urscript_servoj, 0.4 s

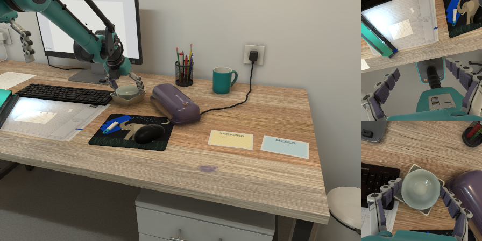R joints -5 75 127 -3 61 6, 856 -115 49, 49 0 -87, 0 -100 0, 99. L joints -15 20 126 0 90 15, 502 56 262, 0 0 -100, 0 -100 0, 116. Torso joints 182. Camera -147 -625 520, 84 25 -49, 28 -96 -1
servoj([-0.0915, 1.3045, 2.2176, -0.0541, 1.0613, 0.1058]) # right
rq_move(36) # right
servoj([-0.2556, 0.3447, 2.1973, -0.0018, 1.5686, 0.2555]) # left
rq_move(0) # left
set_torso([0.182])

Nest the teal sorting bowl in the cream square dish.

servoj([-0.0925, 1.2841, 2.2100, -0.0558, 1.0608, 0.1066]) # right
rq_move(12) # right
servoj([-0.2557, 0.3438, 2.1969, -0.0018, 1.5685, 0.2556]) # left
